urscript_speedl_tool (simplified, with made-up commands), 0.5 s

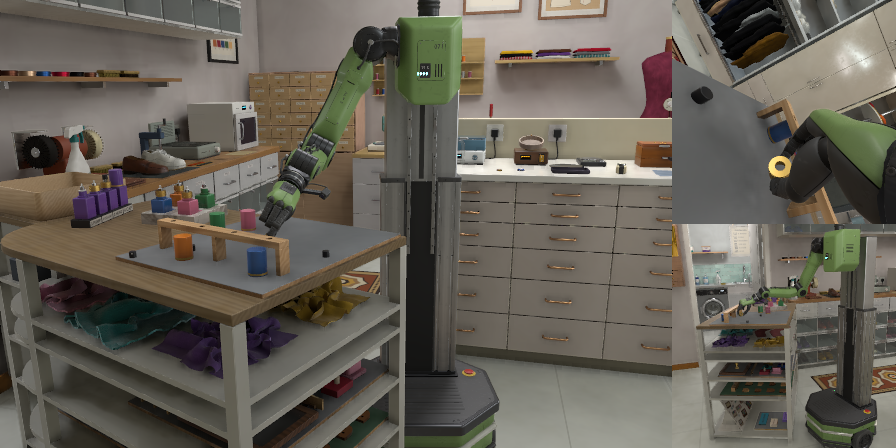R -155 327 1226, -47 84 -29, 7 -29 -95, 13, tips 15 27 124, 16 66 125, 6 45 63, -10 42 56. Base. Camera 1260, 0 24 97, 100 2 0

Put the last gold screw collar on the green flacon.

speedl(in_tool([0.002, -0.011, -0.012, 0.11, 0.39, 0.59]), a=5)
rq_move(255)
set_thumb([0.000, 0.000, 0.000])
set_index([0.000, 0.000, 0.000])
set_middle([0.000, 0.000, 0.000])
set_ring([0.000, 0.000, 0.000])
set_base([0.000, 0.000, 0.000])
